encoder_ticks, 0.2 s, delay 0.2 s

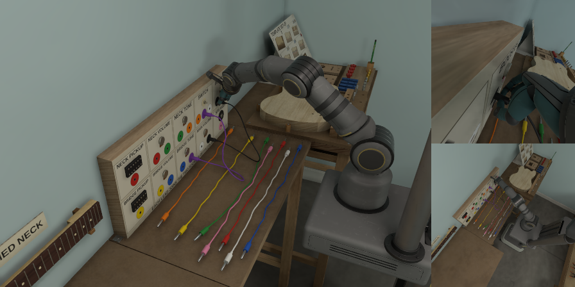R joints -4 45 -36 76 -2 32 88, 616 -256 157, 47 6 -88, -3 -100 -9, 4, tips 13 27 90, 16 48 92, 5 38 53. Torso joints 588. Base. Camera 65 917 797, 37 -76 -53, -90 -43 -2
2006,2560,1640,2909,2029,2415,3044,4,13,27,90,16,48,92,5,38,53,588,0,0,2048

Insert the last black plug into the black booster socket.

2002,2524,1636,2928,2024,2427,3028,14,13,19,91,14,59,91,5,38,55,588,0,0,2048
